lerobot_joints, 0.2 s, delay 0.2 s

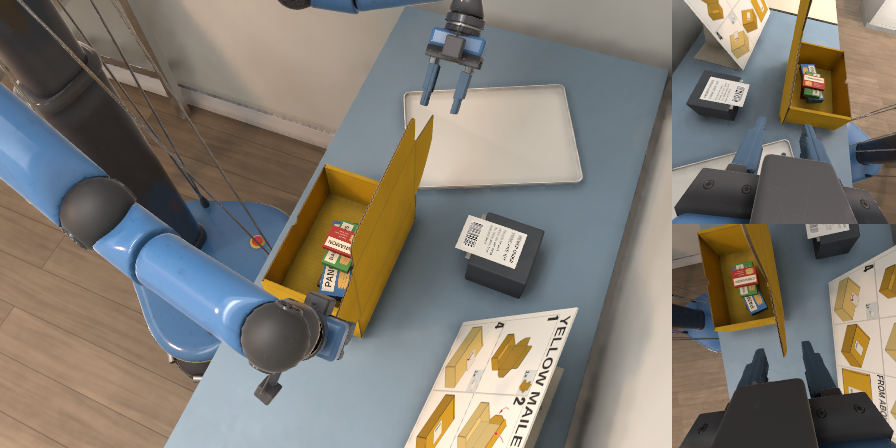R joints 2 50 54 25 -108 -95, 684 -151 284, -7 40 -91, 98 17 0, 45. L joints 28 35 65 51 -110 -94, 604 306 244, 13 -75 -64, -98 -18 0, 46. Torso joints 845. Base. Camera 922 -339 1123, -34 34 -88, 82 56 -10
{"right_j1.pos": 2.3, "right_j2.pos": 50.3, "right_j3.pos": 53.9, "right_j4.pos": 24.9, "right_j5.pos": -107.8, "right_j6.pos": -95.3, "right_grip.pos": 48, "left_j1.pos": 27.5, "left_j2.pos": 34.8, "left_j3.pos": 64.8, "left_j4.pos": 50.7, "left_j5.pos": -109.5, "left_j6.pos": -93.7, "left_grip.pos": 48, "t1.pos": 845.0, "forward.pos": 0.0, "left.pos": 0.0, "turn_left.pos": 0.0}

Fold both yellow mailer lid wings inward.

{"right_j1.pos": 0.8, "right_j2.pos": 48.3, "right_j3.pos": 51.1, "right_j4.pos": 24.4, "right_j5.pos": -103.0, "right_j6.pos": -96.4, "right_grip.pos": 42, "left_j1.pos": 24.2, "left_j2.pos": 31.9, "left_j3.pos": 65.4, "left_j4.pos": 50.3, "left_j5.pos": -105.4, "left_j6.pos": -93.4, "left_grip.pos": 42, "t1.pos": 845.0, "forward.pos": 0.1, "left.pos": 0.0, "turn_left.pos": 0.0}
